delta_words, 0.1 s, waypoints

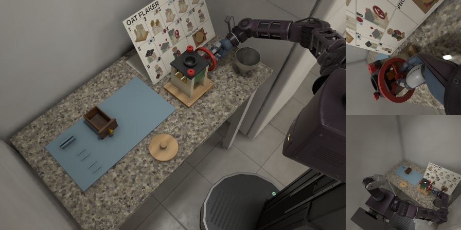R 140 872 776, -67 -7 -74, -40 87 28, 15, tips 11 25 104, 19 52 105, 4 53 105, -9 36 47, -18 35 43. Base. Camera 1001, 0 87 50, 100 0 0

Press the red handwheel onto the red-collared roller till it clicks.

R right 3 away 3 tipaway 0 close 15t505527489i498486495m501485493r500500500l501499501 B500500499
